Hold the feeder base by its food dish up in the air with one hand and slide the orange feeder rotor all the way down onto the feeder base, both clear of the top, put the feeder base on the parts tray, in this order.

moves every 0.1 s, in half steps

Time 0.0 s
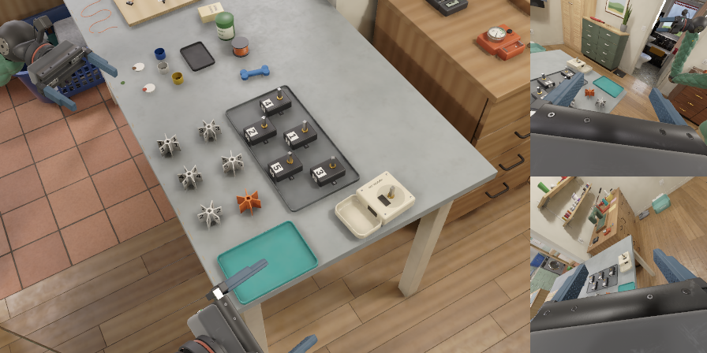C555 R499678325568531567553543427110e460763216 L403701451582516445446493416110e259770487

R498498499 L498498499500500500461
R501506511498500499500 L505504497
R506520527496500501500 L516514495503498503500
R514536547491498501500 L530524491504496508500
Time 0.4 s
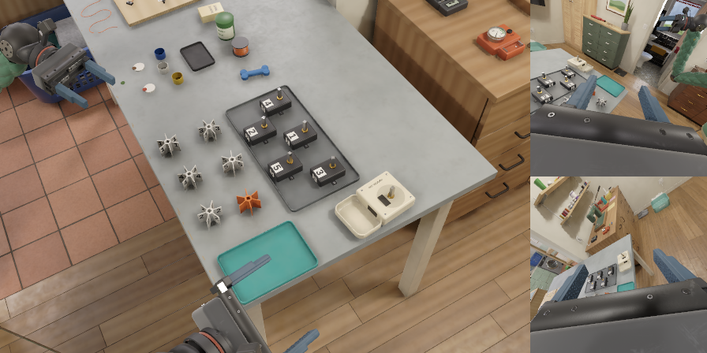C555 R501681329568533566553541426110e461763217 L405703450582518446446493416071e260770487

R520550561489498503500 L540532488505494510500
R523558571487498502500 L549540485507494511500
R524558573487498502500 L553546486507492511500
R524560575487498502500 L556546485506492513500
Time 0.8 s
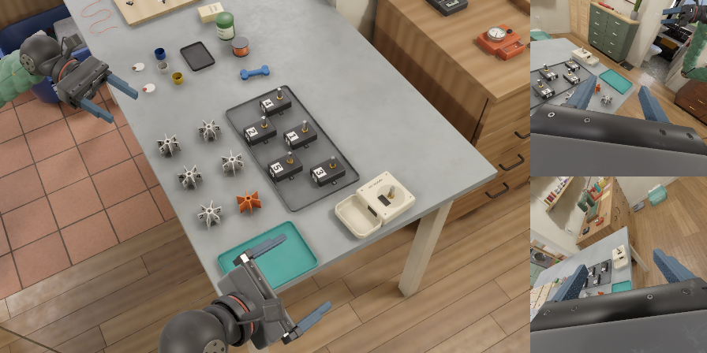C555 R507694345566540563553534422110e465761221 L417713447583527451451492413071e268769490

R522562575487498502500 L554546482508492513500
R523562577487498502500 L556546483508492513500
R525562578487498502500 L556548483508492513500
R523560577487496502500 L556548485508492513500
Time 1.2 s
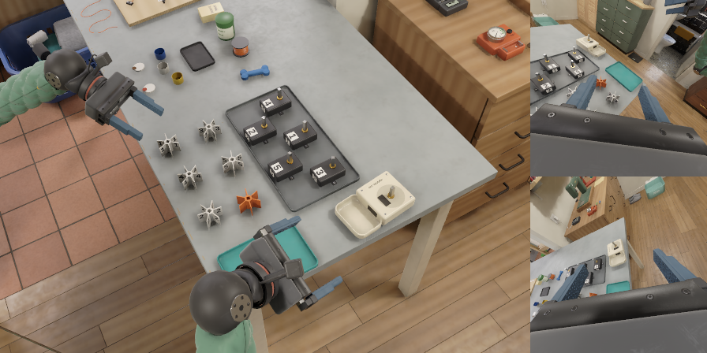C555 R512708361565548560554527420110e470763231 L430723444582538457457493410071e279770491

R522562579487496502500 L556546483508492513500
R523560577487498502500 L556546485506492513500
R523562577486498504500 L556546485506492513500
R523562577486498504500 L556548483508492513500
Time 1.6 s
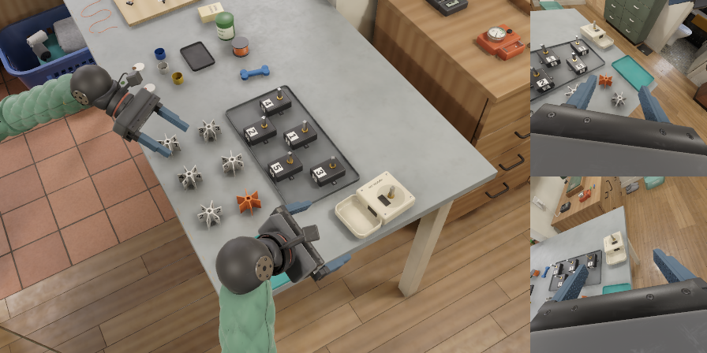C555 R517720376563554556554521419110e473766245 L441733441581546463462494408071e293772490

R523562577487498502500 L556548483508492513500
R523560577487498502500 L554548484508492513500
R523560577487498502500 L553548486508492513500
R524562575487498502500 L551552485506492513500
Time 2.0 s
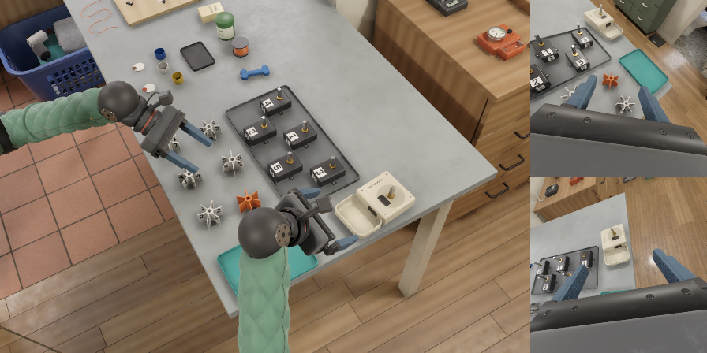C555 R524736394561562550555513418110e475769260 L455745437577557472468496405071e306774487

R526564574487498502500 L551554485507494511500
R526566569489498503500 L546554488507494511500
R526568568489498503500 L544554487507494511500
R527570559489498503500 L537552489507494511500
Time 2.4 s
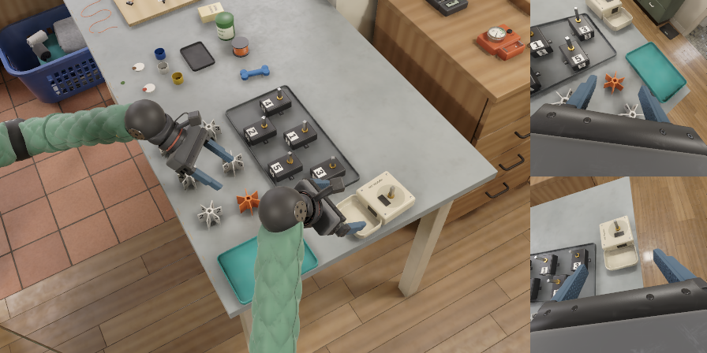C555 R530752409558568545556506417110e476772273 L466758434573565478472498404071e317777483

R530572550489498501500 L532550492506494508500
R529568539491498501500 L525544494504496506500
R525562527491498501500 L518540496503496505500
R518546514 L511528497503496505500
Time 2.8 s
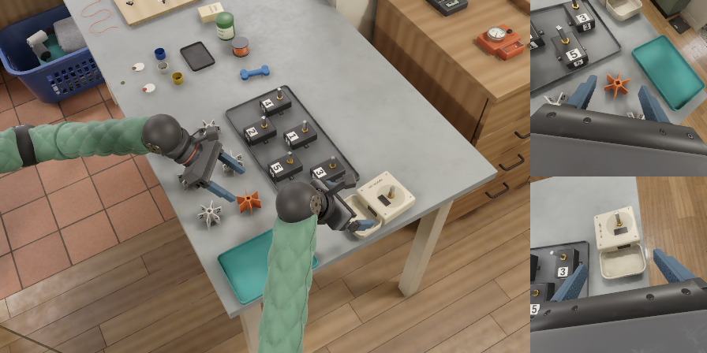C555 R536765417557571541557501418110e475773281 L471767433571568482475499403071e322779480

R514536509496500499500 L508522496
R509520505498500499500 L505512497
hold
hold
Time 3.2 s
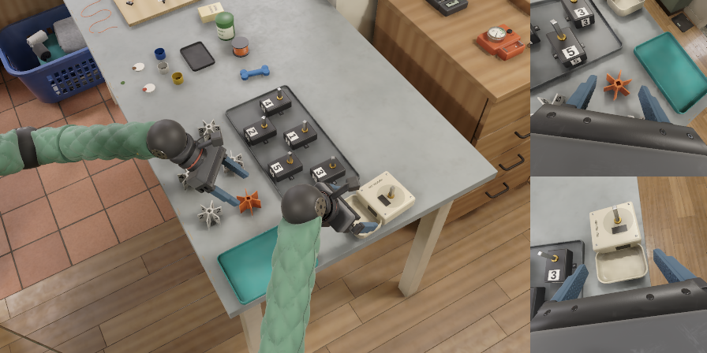C555 R538771418557572540557500418110e474774282 L472770433570570483476500403071e323780478

hold
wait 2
R496494499 L496494501
hold
R496494501
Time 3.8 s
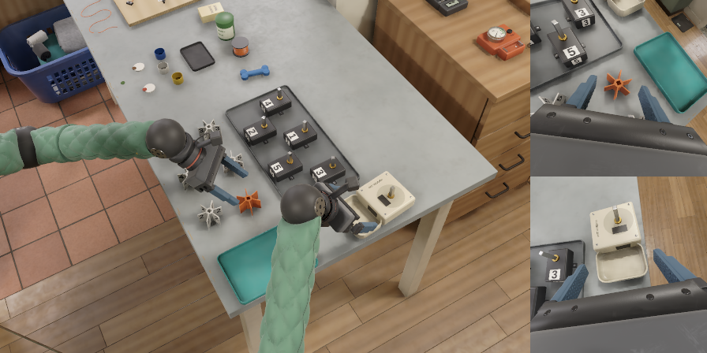C555 R538770418557572540557500418110e474774282 L472770433570570483476500403071e323780479

L498496499
hold
L498498499
R503506503 L506506496
R510516509 L513516492500502500500
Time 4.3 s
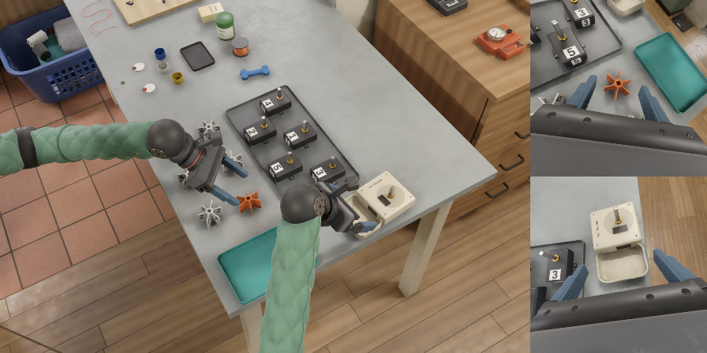C555 R538771418557572540557500418110e474774282 L473771433570570483476500403071e324780478

R516530514 L522530490
R518536516 L524538491500502500500
R513536513500502500500 L520538490
R510532508 L513534494
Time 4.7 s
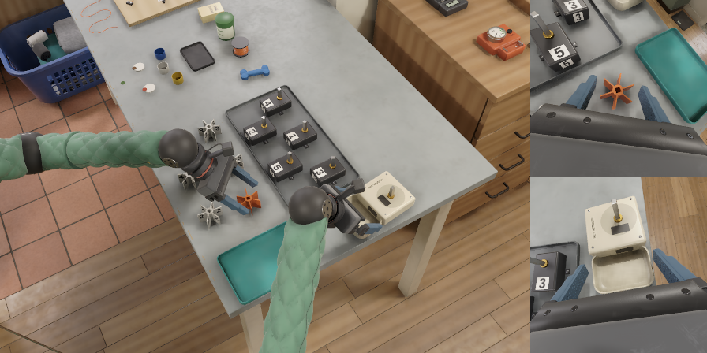C555 R542779422557572540557500418110e473776285 L478778431569570482475500403071e326782475

R506524506 L508526496
R503516503 L504518499
R499506502 L503508499
L498502499
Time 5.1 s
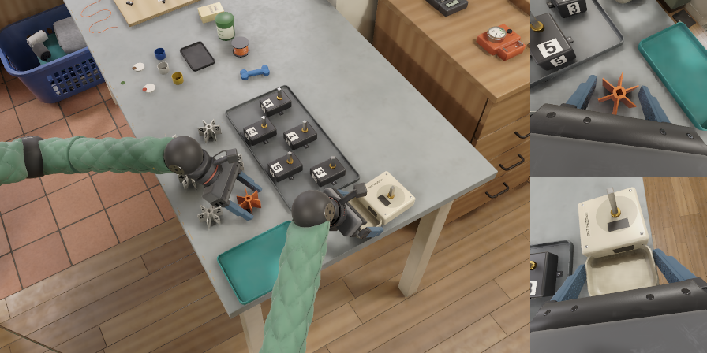C555 R544783422557572539557500418110e472777285 L479783430569570482475500403071e326784474

hold
hold
R498496499500500500460 L498496499500500500460
R498496499500500500460 L498496499500500500460
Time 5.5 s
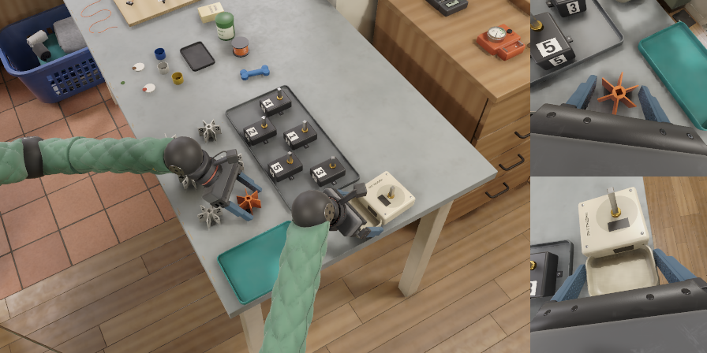C555 R544783422557572539557500418104e472777285 L479783430569570482475500403071e326784474

R497496501500500500460 L498496499500500500460
R497496501500500500490 L498498499500500500460
R497496501500500500490 L498498499500500500490
R498496499500498500490 L497498501500500500490
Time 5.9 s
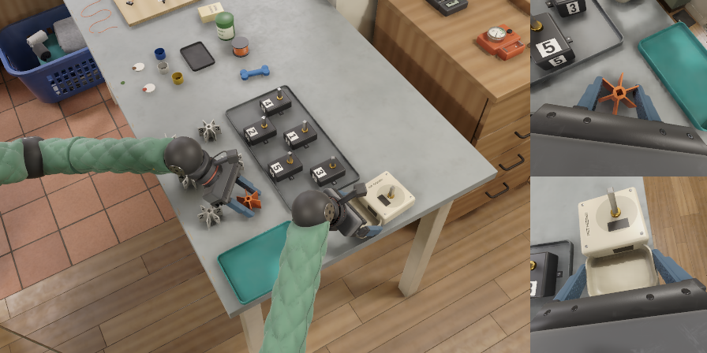C555 R544783422557572539557500418104e472777286 L479783430569570482475500403052e326784473

L497498501500500500490
R498496499500500500500
hold
hold
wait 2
